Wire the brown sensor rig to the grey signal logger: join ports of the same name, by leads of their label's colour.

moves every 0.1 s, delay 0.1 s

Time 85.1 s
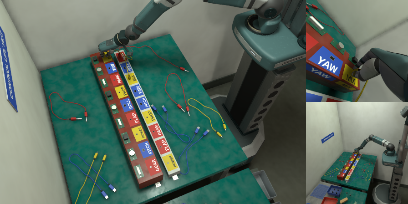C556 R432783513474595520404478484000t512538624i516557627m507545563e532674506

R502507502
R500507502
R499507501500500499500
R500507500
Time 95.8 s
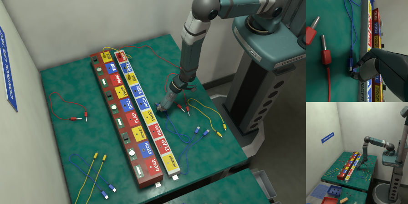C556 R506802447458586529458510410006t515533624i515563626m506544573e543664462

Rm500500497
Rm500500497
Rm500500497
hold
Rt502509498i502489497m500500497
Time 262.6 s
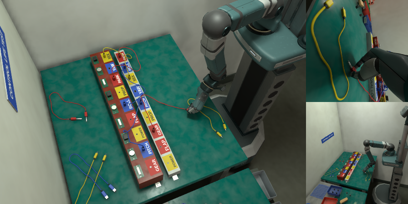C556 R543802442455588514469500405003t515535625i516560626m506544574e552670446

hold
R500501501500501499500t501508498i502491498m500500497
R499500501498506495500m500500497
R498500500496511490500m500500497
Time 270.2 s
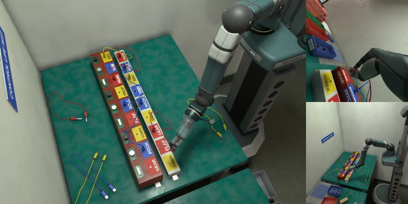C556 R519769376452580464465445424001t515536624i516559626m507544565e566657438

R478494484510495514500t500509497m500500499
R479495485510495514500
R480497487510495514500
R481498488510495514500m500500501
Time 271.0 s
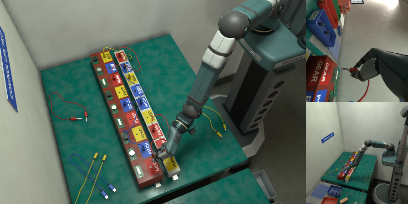C556 R499765363424560477500465406002t514536624i515560626m507545565e564664437

R494516497506497509500
R499520499
R503520501501499501500
R503513502
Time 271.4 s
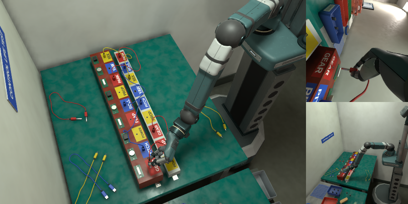C556 R496771361417552479509475404002t514536624i515560626m507545565e563672435

hold
hold
hold
R500501500503500497500
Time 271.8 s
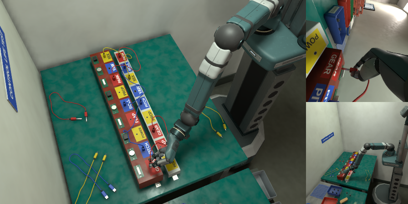C556 R497775362417552479509475404002t514536624i515560626m507545565e563674434

R500503500506500495500
R500503500
R500503500
R500504500
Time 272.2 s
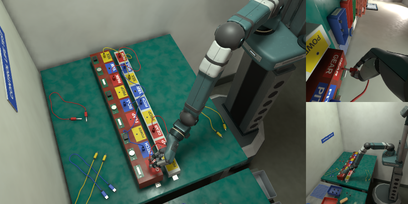C556 R497776362419556482508480402002t514536624i515560626m507545565e563673435

R500504500
hold
hold
R500500500
hold
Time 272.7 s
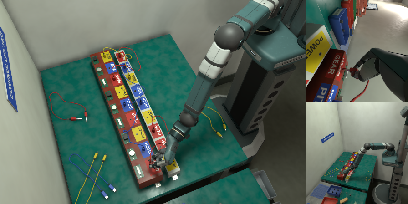C556 R497777362419556482508480402002t514536624i515560626m507545565e563674434

Rt501510497i502490497
R500502501t501514496i503487496m500500499
R500504501t501515495i503486495
R500505501
R500505501m500500499
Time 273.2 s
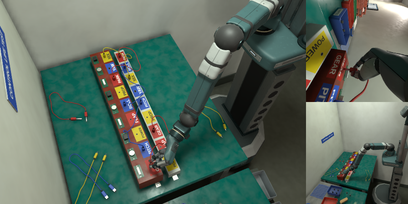C556 R497778362419556482508480402000t515537624i517560626m507545564e562675434

R500506501501500499500t501515494i501485495
R500508501t502517494i502482494
R500509502t503519492i503479492
R500508502500500500500t503521491i504476491
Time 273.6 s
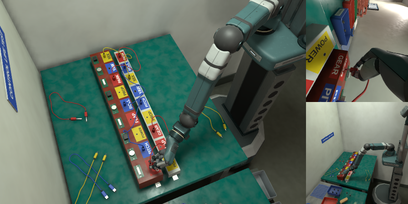C556 R497780362420557482508480402000t514538624i516560626m507545563e562677434

R501508501t503523490i504474489
R501509501t504525489i504471488
R500510502i505471487
R500511502
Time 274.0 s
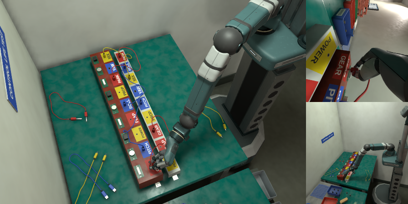C556 R497782362419556481508479402000t512539623i515561626m507545563e562679434

R500511502
hold
hold
hold
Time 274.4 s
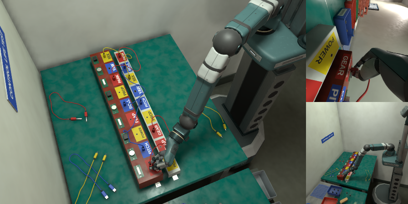C556 R497783362419556481508479402000t512539623i515561626m507545563e562680434

R500504501499503493500t506522491i505473489m500500499
R499501500496505486500t505518493i504477492
R499501500497506484500t505516494i504480493
R498501500499507483500t505514495i503482494
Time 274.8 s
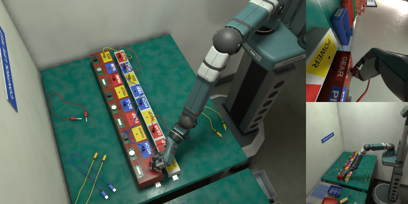C556 R497783362424563483502476403000t513539624i515560626m507545563e562678434

R498501500499507483500t505513496i503484495
R499501500499508483500t504512496i501485495
R499501500498508484500t505511496
R499502500498509484500i501486496
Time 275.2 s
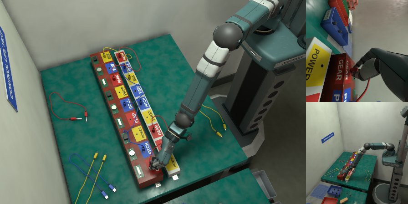C556 R497783362440579488486475404000t513538624i516560627m507545562e561674435

R499502500497509484500i502487496
R499502500496510485500t505511497
R499502501495510486500t505510497
R499502501495510487500t503509497i502485495
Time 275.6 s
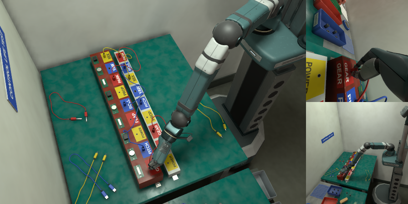C556 R497783362457590490467475409000t513538624i515560627m507545562e561673436

R500502501497506492500
R500502501499502497500t503509498
hold
hold
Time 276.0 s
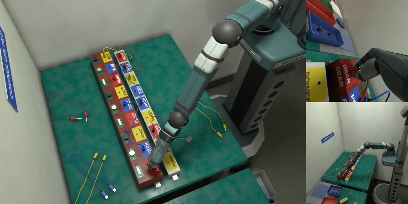C556 R496783362467594489456475414000t512537624i515560626m507545562e560672437

R501505502t504512496i503484494m500500501
R502507502t505520492i504476490m500500502
R502509503t506525489i506470487m500500501
R502511502
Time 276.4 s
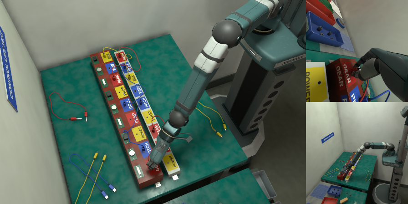C556 R496783362467594489456474414000t512539623i521560627m507545563e560673437

R502510501
R500508501i504470486
R500508501
R502508501
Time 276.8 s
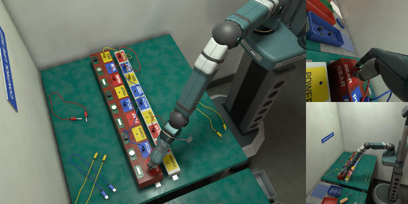C556 R497784362467594489456474414000t509539623i516560626m507545563e560674436

R503508502
R503508503
R503509504
R501509505
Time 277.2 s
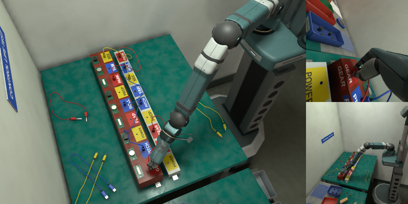C556 R497784362466594489456474414000t509540623i516560626m507545563e560673436

R500509505
R499509505
R499509504
R501509503
R501509502
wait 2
R501511503
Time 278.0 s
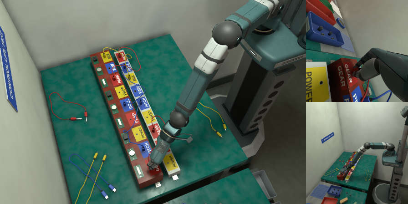C556 R497784362466593489456474414000t509540623i516560626m507545563e560674436

R500512503
hold
hold
R501508502
R501504502i505470487
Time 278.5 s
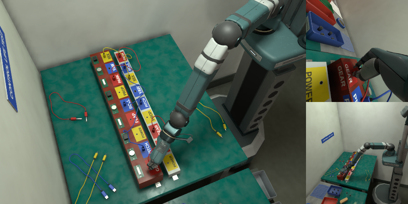C556 R497784362466593488456474414000t509540623i516560626m507545563e560674436

R501503502t508514494i504478491m500500502
Rt507499500i501495497m500497504
Rt506488502i499506499m500497509
Rt504486502i496508499m499499509
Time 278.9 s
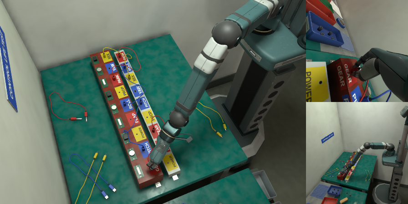C556 R497784362467594489456474414000t511539623i520560627m507544565e560673437

Rt504486501i498507499m499501509
Rt504486501i498504499m499503507
Rt504487501i499501500
R501503501t503487502
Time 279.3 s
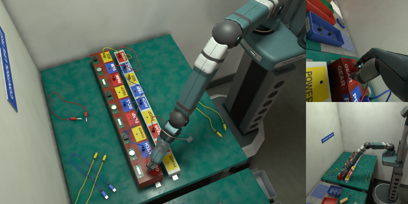C556 R497784362467594489456475414010t514531623i516568625m506543575e560673437

R502497501t503488502
R503489501t503489502i500499500m500501501
R505479501
R507472502t499504500m500500499
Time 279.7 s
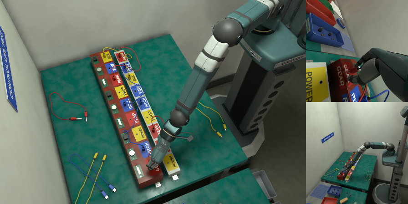C556 R498781362467594489456475414022t517520625i515568625m506545577e561670437

R507470503t498507500m500500498
R506473502501499500500t498508500
R503483501m500499498
hold
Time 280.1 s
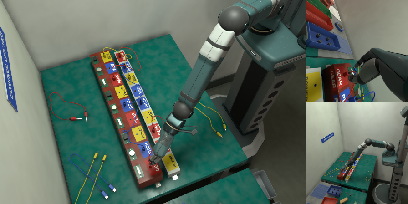C556 R500769363467594489457475413018t516524625i515568625m506545576e564659439

R500500500
hold
R501499501499501499500t500500499
R507493506495505496500
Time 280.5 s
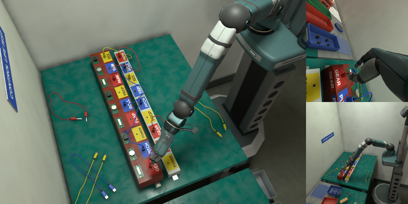C556 R501768363468594490457476413015t516526625i515568625m506544574e564658439

R515488512492508493500
R524490518490510491500t499499500
R530496523489510490500
R534501526490509490500
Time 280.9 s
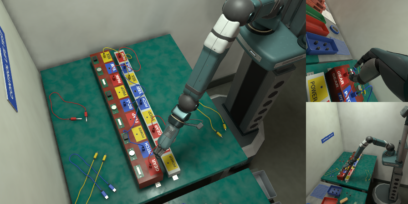C556 R507764368475595482446471421015t516526624i515568625m506544574e566651442

R537504527490509490500
R539505528489509489500
R540507529490508489500
R540509529490508490500
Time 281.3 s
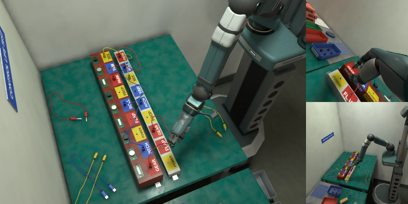C556 R524765380487594469431469435015t515526624i515568625m506544574e570644444

R540510529490507490500
R541511529491507490500
R541512528491506489500
R540513528490506489500
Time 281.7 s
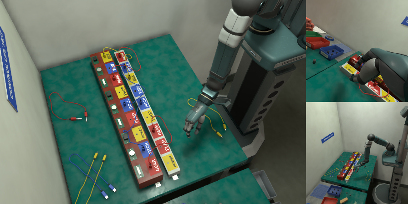C556 R539768391495591458421471446016t515526624i515568625m506544574e572644443

R540514528490506489500
R540515528490505489500
R539516528491505489500
R539517528491505489500
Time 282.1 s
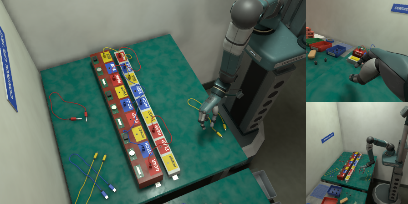C556 R559774405506582443411479459016t515526624i515568625m506544574e572652437

R538519526490504488500
R535521521490504487500
R530523516490504487500
R523522515491504489500
